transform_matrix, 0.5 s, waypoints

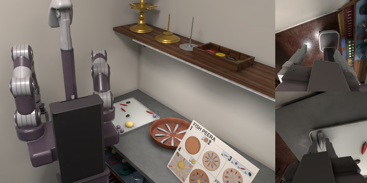R 441 -305 22, -1 0 -100, 15 -99 0, 30. L 293 129 136, -1 0 -100, -26 -97 0, 94. Base. Camera -1173 246 1118, 78 -40 -48, -45 -89 3
right matrix: 0.989 0.146 -0.014 0.441 0.146 -0.989 0.002 -0.305 -0.014 -0.004 -1.000 0.022; gripper: 0.030
left matrix: 0.965 -0.262 -0.006 0.293 -0.262 -0.965 -0.001 0.129 -0.006 0.003 -1.000 0.136; gripper: 0.094
base: 0.000 0.000 0.000

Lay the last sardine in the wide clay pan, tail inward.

right matrix: 0.989 0.145 -0.005 0.440 0.145 -0.989 0.000 -0.306 -0.005 0.000 -1.000 0.018; gripper: 0.017
left matrix: 0.965 -0.262 -0.006 0.293 -0.262 -0.965 -0.001 0.128 -0.006 0.002 -1.000 0.136
